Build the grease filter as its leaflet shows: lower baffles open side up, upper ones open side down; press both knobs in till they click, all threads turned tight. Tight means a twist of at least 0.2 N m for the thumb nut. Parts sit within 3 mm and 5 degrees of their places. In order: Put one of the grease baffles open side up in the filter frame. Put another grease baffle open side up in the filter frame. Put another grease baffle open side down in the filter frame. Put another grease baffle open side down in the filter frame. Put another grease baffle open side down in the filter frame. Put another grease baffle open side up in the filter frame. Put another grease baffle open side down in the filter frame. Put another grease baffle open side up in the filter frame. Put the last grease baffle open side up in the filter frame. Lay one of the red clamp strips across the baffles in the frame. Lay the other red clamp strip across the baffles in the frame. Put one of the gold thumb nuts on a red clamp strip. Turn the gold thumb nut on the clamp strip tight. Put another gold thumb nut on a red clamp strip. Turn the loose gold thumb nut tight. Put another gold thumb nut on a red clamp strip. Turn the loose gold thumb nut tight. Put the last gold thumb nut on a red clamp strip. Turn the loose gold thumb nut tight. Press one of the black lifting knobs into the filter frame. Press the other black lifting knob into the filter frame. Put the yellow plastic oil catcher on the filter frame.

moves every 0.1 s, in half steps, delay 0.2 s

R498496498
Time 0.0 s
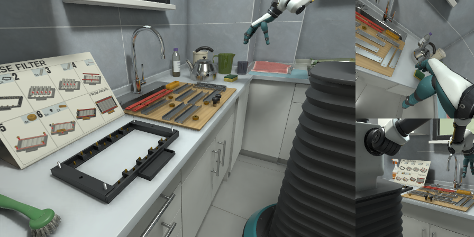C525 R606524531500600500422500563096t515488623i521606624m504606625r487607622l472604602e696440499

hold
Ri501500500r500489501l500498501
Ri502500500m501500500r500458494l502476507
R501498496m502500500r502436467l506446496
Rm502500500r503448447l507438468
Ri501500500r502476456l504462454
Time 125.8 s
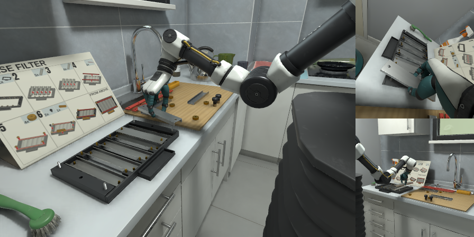C525 R484570411501600500430501428020t514523624i515570625m506545562r490543556l478542551e560542386

R500498500
hold
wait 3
B500498509
B500495526
B499491545
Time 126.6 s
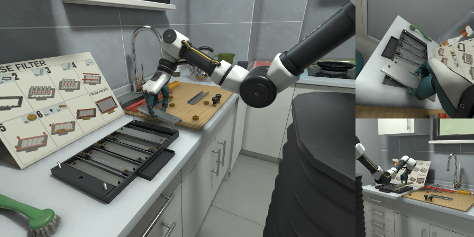C525 R483570411501600500430501428020t514523624i515570625m506545562r490543556l478542551e560542386

B499488558
B499487564
B499487561
B499489554
B500492540
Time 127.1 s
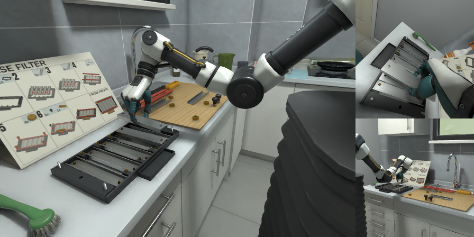C525 R468570396500600500445501417020t514523624i515570625m506545562r490543556l478542551e549542385

B500496521
hold
hold
hold
hold
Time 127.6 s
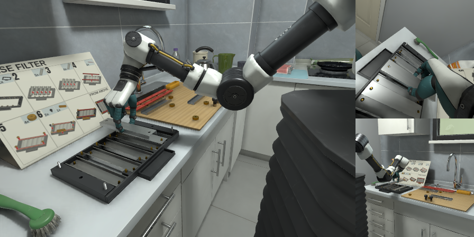C525 R461570387501600501453501412020t514523624i515570625m506545562r490543556l478542551e541542383

hold
hold
hold
R503518496
R505540495498500500500
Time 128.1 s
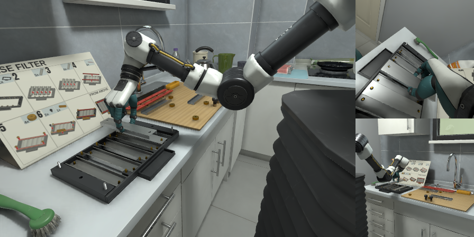C525 R462570387500600500453501412020t514523624i515570625m506545562r490543556l478542551e542542384

R505556495
R503550496
R503536496
R503524496t502520495
R503518496
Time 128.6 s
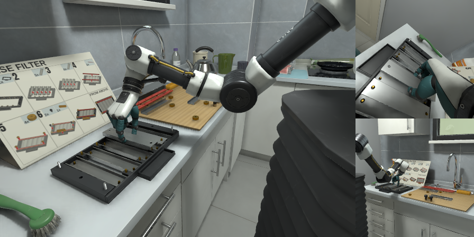C525 R462580386501600499453500412020t514523624i515570625m506545562r490543556l478542551e543543383

R503514496
R502508498
R500500498
hold
hold
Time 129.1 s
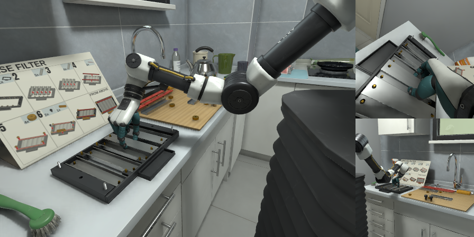C525 R462585386501600499453500412020t514523624i515570625m506545562r490543556l478542551e544544382

hold
hold
R501496496
hold
hold
R503496496
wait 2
Rt502515497i502485497
Rt501505499i501495499
Rt500499500i500501500
Rt500497500i500503500
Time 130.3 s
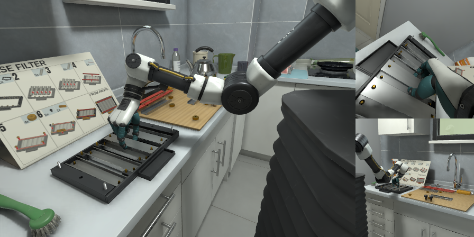C525 R462585386501600500453500412021t515522624i515571625m506545562r490543556l478542551e544544381

Rt500496500i500504500
hold
Rm500500501r500500501l500500501
Rm500499505r500499504
R502492498m500499506l500499502
R502474498m500499505r500500503
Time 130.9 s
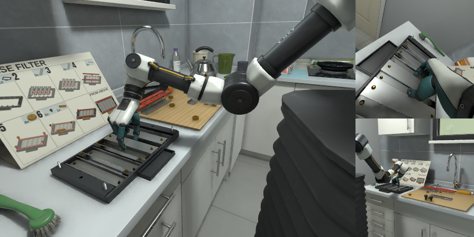C525 R462585386501600499453500412027t514518624i515575625m506545563r490543556l478542552e544544381

R502450500500502500500m500500504r500500502
R501426508500508500500m500500504r500500502l500500502
R502418516500514500500m500500504l501498503
R504438533500524500500m500500503r500500502l501498504
R506470545500534500500m500500502r500500502l501499504
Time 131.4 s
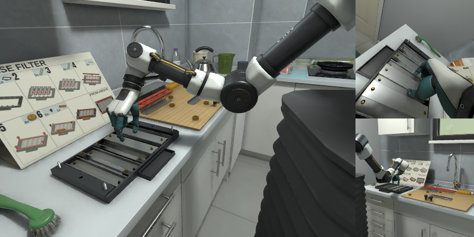C525 R462575387500600499450500413027t514518624i515575625m506544571r490542561l478540554e544544383

R507492553500540500500r500500502
R507498555500540500500m500500501r500500502
R505496555500540500500
R505498555500540500500
R505496555500542500500r500499501
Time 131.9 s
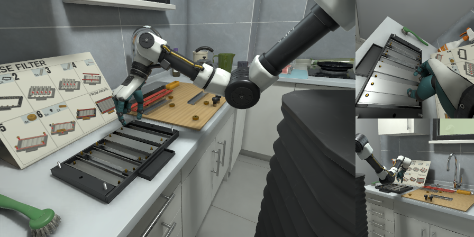C525 R463570398500600499428500431027t514518624i515575625m506543574r490542564l478539559e549544391

R505496555502542500500
R507496555502542500500
R505496553502540500500r500499501
R507498555502540500500
R505496555502542500500l500500501
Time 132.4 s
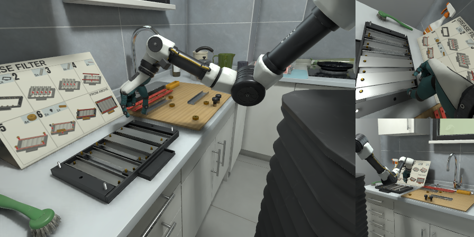C525 R464570412500600499409500459027t514518624i515575625m506543574r490541565l478539559e555544397

R505498555502542500500
R505496553500540502500
R505496553500540500500
R507496555502540500500
R505496553502542500500
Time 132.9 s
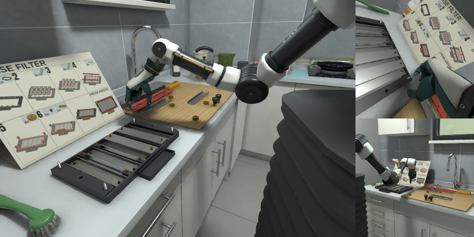C525 R465570426500600499400500492027t514518624i515575625m506543574r490540566l478539560e559544401

R507498555502542500500
R505496555502540500500
R505496555502540500500
R505494553500540500500
R505496549500538500500
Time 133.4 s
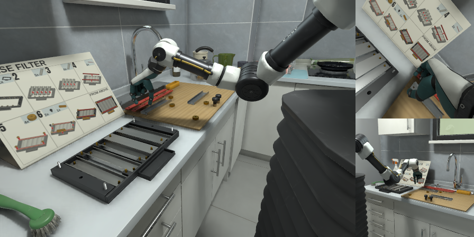C525 R466570439500600500403500526027t514518624i515575625m506543574r490540566l478539560e560543403

R505496541502532500500
R504496529502524500500
R502496514
hold
hold
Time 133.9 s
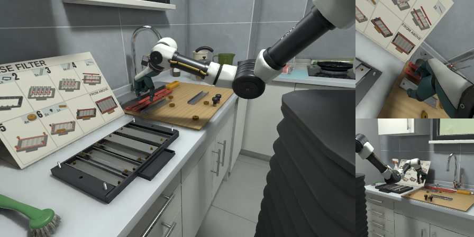C525 R466570450500600500414500550027t514518624i515575625m506543574r490540566l478539560e558541404

hold
R503520496i500501500
R504542499500502498500
R504558499
R502554498
R502544498
